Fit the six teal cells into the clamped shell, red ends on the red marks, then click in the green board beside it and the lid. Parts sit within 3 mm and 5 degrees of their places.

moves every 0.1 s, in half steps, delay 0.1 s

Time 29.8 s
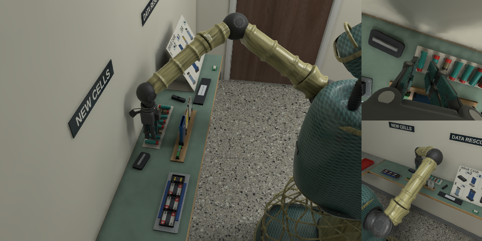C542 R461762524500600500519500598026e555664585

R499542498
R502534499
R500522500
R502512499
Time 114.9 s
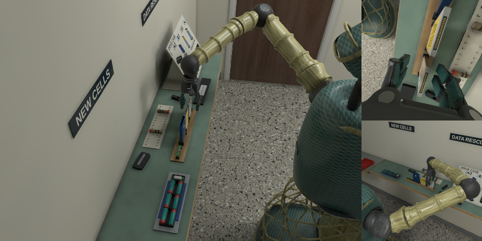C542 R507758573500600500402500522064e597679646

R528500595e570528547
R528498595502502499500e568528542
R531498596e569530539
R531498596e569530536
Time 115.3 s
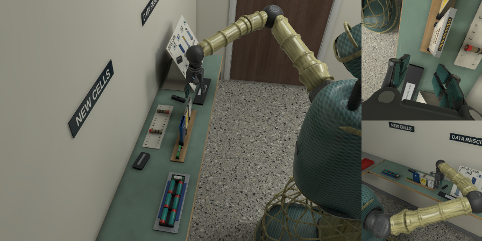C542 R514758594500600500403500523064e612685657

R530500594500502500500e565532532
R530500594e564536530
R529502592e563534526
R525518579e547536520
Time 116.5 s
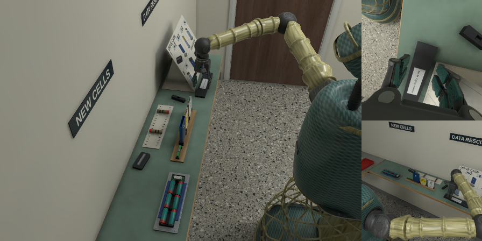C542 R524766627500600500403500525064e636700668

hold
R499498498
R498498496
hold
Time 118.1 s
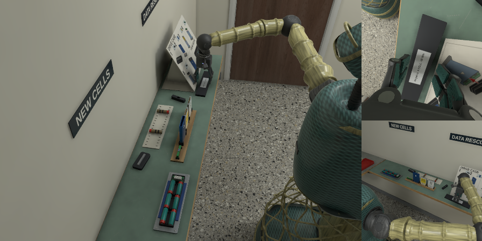C542 R527770644500600499403500525064e643706671

hold
hold
hold
R503508497
R505516497e503514503
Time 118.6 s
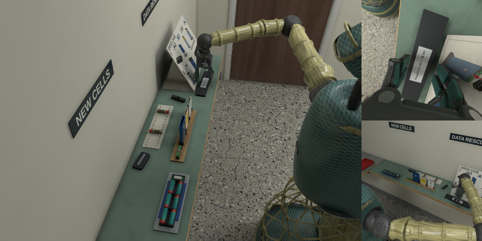C542 R527770645500600499403500525064e644706671

R507518497
R507518497
R507512497
R505508497
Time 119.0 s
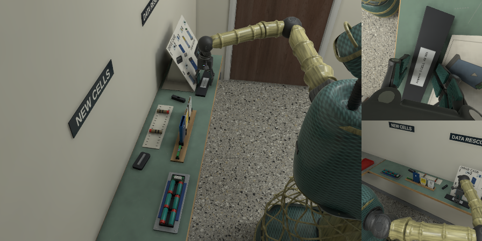C542 R528774645500600500403500525064e645709671

R504504498
R501502497
hold
R499500498500500500479
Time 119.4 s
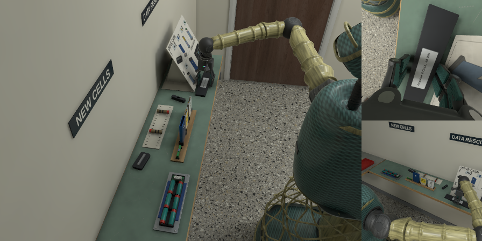C542 R529775644500600500403500525064e646709672

hold
hold
hold
R502496499
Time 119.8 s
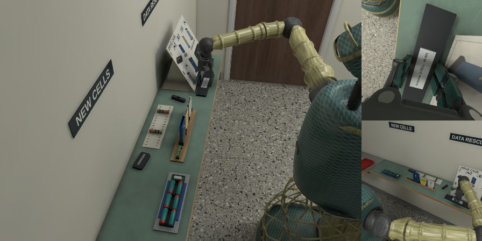C542 R529776644500600499403500525055e646709672

R502484499
R499468498
R498444496
R500422491
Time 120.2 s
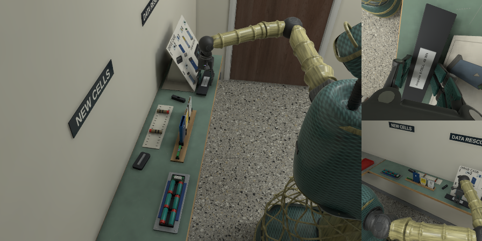C542 R529772644500600499403500525055e646709672

R501416473
R496422449
R495448423e473470490
R495476403e466472489
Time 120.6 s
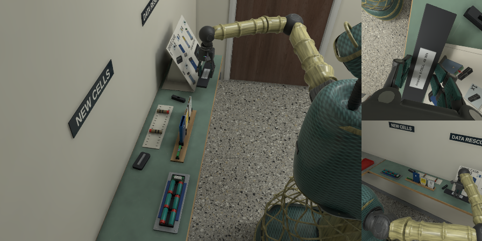C542 R529755639499600500403500525055e645703670

R494494397500498500500e461470487
R494498395e458470486
R495500394e455470483
R495502394e451468480
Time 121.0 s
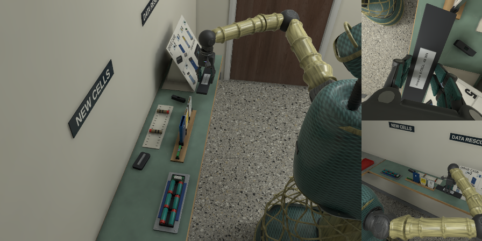C542 R528752617500600501403500524055e637696667

R495500392
R495500394498498501500
R495500394
R495500394e438464467
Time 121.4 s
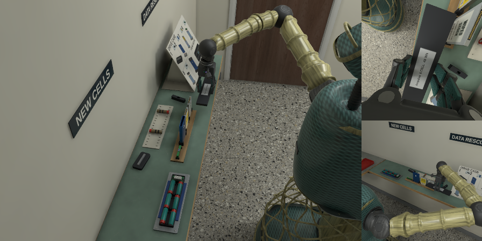C542 R527752594500600501403499523055e625687662

R494500395e434466462
R493502393497498499500e432464458
R491500394e430464453
R487500396e428468449
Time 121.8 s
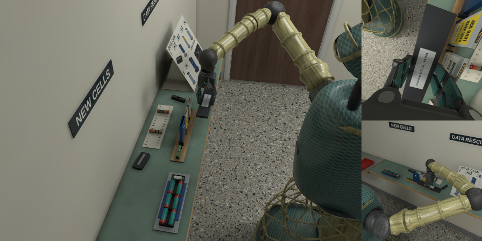C542 R526752571500600500403500522055e611679653

R485500395e428466443
R482500394e425468438
R478500395498498501500e425472433
R477502398e428474430
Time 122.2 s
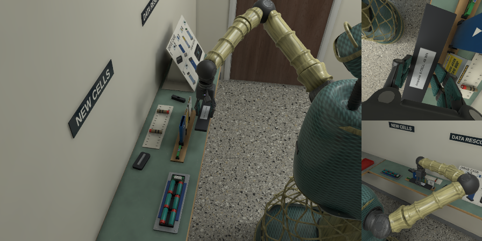C542 R523752548500600500402500522055e595671640

R473500398e429478427
R471500399e430482424
R468500398e433486421
R465500399498498501500e436488419
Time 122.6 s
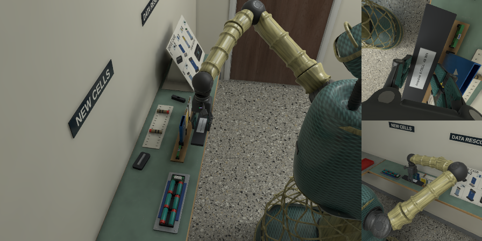C542 R518752525500600500402500521055e579665624

R464500402e437492416
R462500403e441496415
R459500402501498502500e445498413
R459500402e447502412
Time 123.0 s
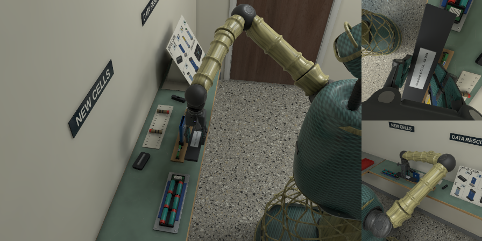C542 R511752504501600500402501521055e566663605

R459500402e452506414
R460500404e456508414
R460500404e460510413
R460500404498498501500e462512412
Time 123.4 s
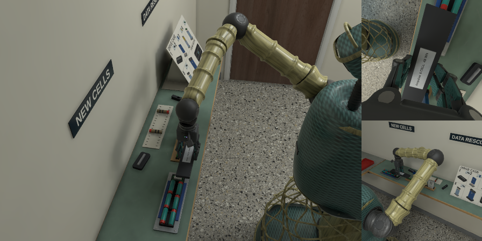C542 R502752482501600501402500520055e555664585

R459500402e465514410
R460502404e469516409
R461510406e471522408
R461518410e473528411
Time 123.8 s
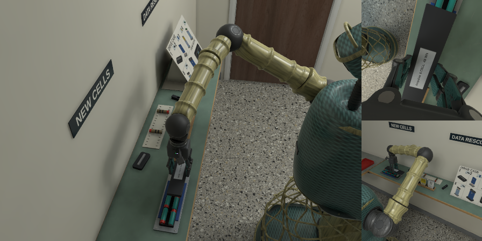C542 R494752461501600501402501519055e547667564

R470540430499498503500e475536432
R480558456e480536456
R489554481e486530478
R495538494
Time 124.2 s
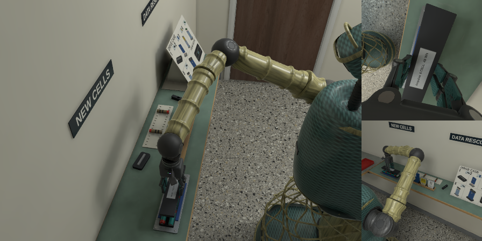C542 R488761445501600501402500518055e541675548

R500520500
hold
hold
hold
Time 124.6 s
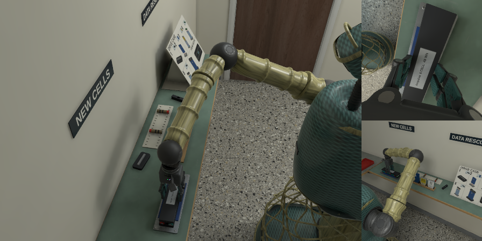C542 R487766444500600500402500518055e540677547

hold
hold
R499500503
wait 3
R501508497
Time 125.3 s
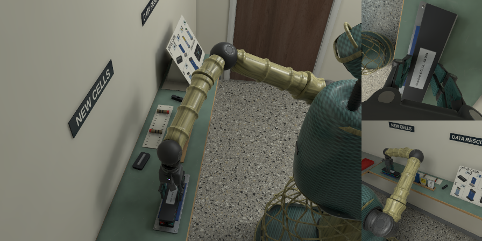C542 R487766445500600500402500518055e540677547

R499516498500502500500
R499518498
R500516500
R502518499
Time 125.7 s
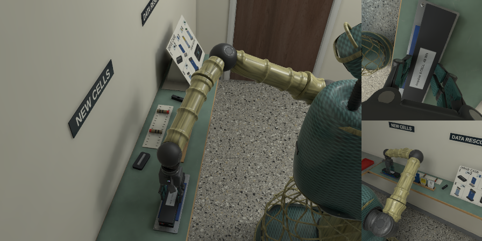C542 R487769444500600500402500519055e540678546

R500522500
R500524500e492518502
R500532500e492520502
R500532500e495514498
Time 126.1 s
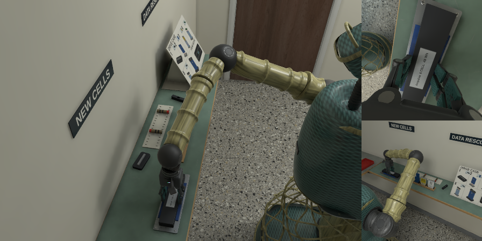C542 R487771444500600500402500519055e539680547

hold
hold
R500522500
R500514500
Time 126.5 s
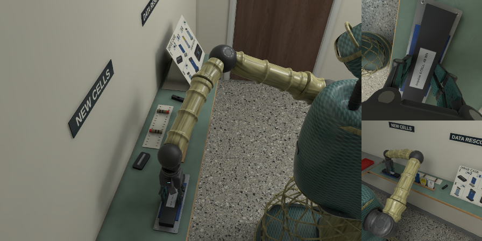C542 R487771444500600500402500519055e539680547

R500504500
R500498500
R500496500
hold
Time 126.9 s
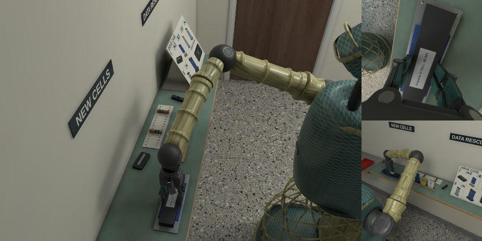C542 R487771444500600500402500519055e539680547

hold
R500498500
R500500500500500500513
hold
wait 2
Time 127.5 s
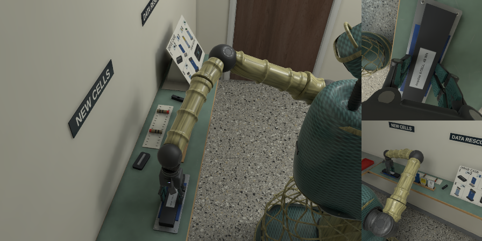C542 R487771444500600500402500519068e539679547

hold
R500496500
R500490500
R500480500
R500470500
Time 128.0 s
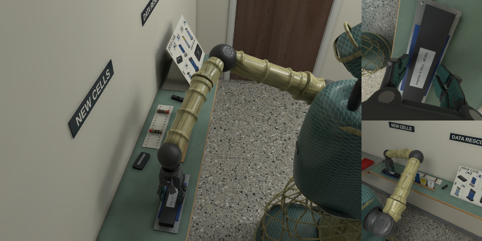C542 R487770444500600500402500519068e539679547

R502450499e509480505
R507432501e512474508
R522422505e520460515
R539422508e525452521
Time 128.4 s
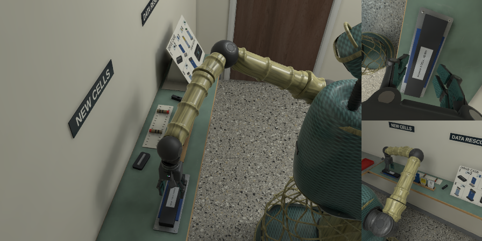C542 R487759444500600500402500519068e542674548

R551434510e525454526
R553452511e523462527
R542468509e518472520
R529480506e512482512
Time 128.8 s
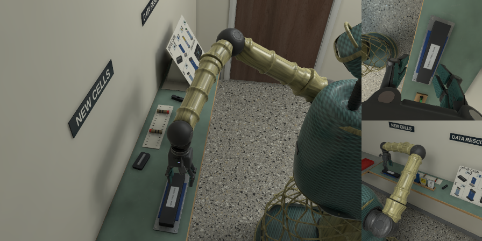C542 R498745447499600500402499519068e547664554

R514490502e505492506
hold
R500502500
hold
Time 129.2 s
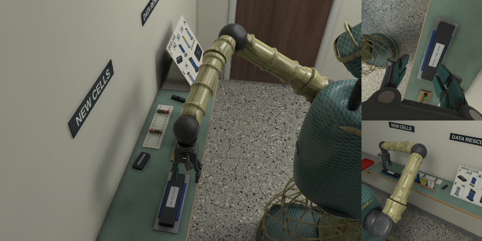C542 R501742448500600500402500519068e549661556

hold
hold
hold
hold
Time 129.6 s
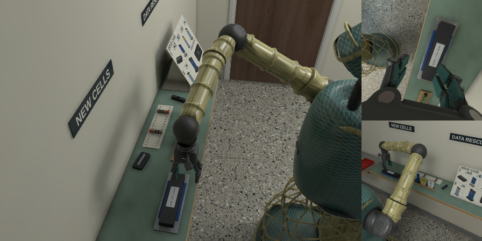C542 R501742448500600500402500519068e549662556

hold
hold
hold
hold
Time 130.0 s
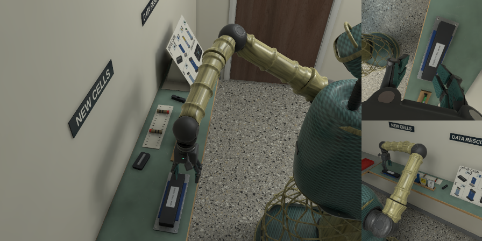C542 R501742448500600500402500519068e549662555

done
